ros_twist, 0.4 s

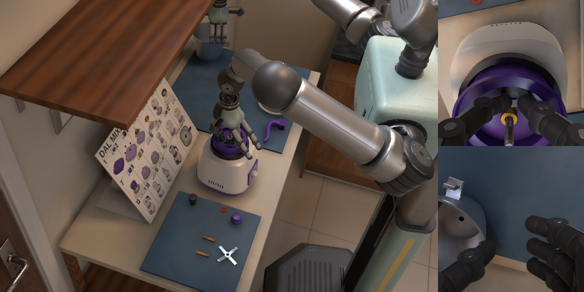R 588 -596 173, 0 0 -100, -19 98 0, 28, tips 0 -24 145, 23 22 146, 0 22 147, -23 22 147. L 486 -37 200, -1 0 -100, 89 -46 -1, 4, tips 0 15 145, 23 -98 133, 0 -6 146, -23 -102 129. Base. Camera 427 989 1291, 5 -67 -74, -99 -13 5

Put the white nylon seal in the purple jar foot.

right_twist: {linear: {x: 0.000, y: 0.000, z: 0.000}, angular: {x: 0.00, y: 0.00, z: 0.00}}
right_gripper: {position: 0.028}
right_thumb: {thumb_x: 0.000, thumb_y: 0.000, thumb_z: 0.000}
right_index: {index_x: 0.000, index_y: 0.000, index_z: 0.000}
right_middle: {middle_x: 0.000, middle_y: 0.000, middle_z: 0.000}
right_ring: {ring_x: 0.000, ring_y: 0.000, ring_z: 0.000}
left_twist: {linear: {x: 0.000, y: 0.001, z: 0.000}, angular: {x: 0.00, y: 0.00, z: 0.00}}
left_gripper: {position: 0.000}
left_thumb: {thumb_x: 0.000, thumb_y: -0.019, thumb_z: -0.007}
left_index: {index_x: 0.000, index_y: 0.019, index_z: 0.016}
left_middle: {middle_x: 0.000, middle_y: 0.018, middle_z: -0.012}
left_ring: {ring_x: 0.000, ring_y: 0.016, ring_z: 0.013}
cmd_vel: {linear: {x: 0.000, y: 0.000}, angular: {z: 0.000}}
